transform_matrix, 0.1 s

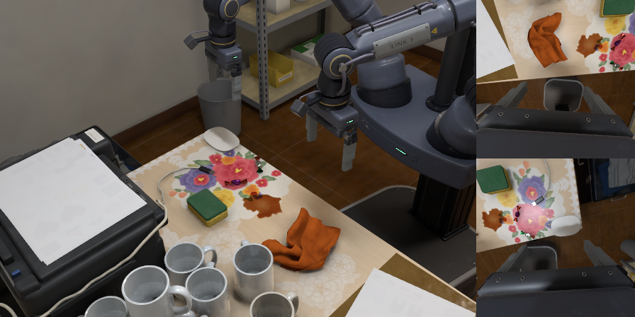R 545 -248 205, 6 0 -100, 4 -100 0, 110. L 497 134 220, 0 0 -100, 0 -100 0, 110. Camera 1045 777 893, -35 -69 -64, -86 50 -6
right matrix: 0.998 0.037 0.059 0.545 0.037 -0.999 0.004 -0.248 0.059 -0.002 -0.998 0.205; gripper: 0.110
left matrix: 1.000 0.000 -0.001 0.497 0.000 -1.000 0.000 0.134 -0.001 0.000 -1.000 0.220; gripper: 0.110

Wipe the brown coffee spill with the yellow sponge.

right matrix: 0.995 0.055 0.089 0.578 0.055 -0.999 0.004 -0.207 0.089 0.001 -0.996 0.190
left matrix: 1.000 0.000 -0.001 0.498 0.000 -1.000 0.001 0.148 -0.001 -0.001 -1.000 0.221
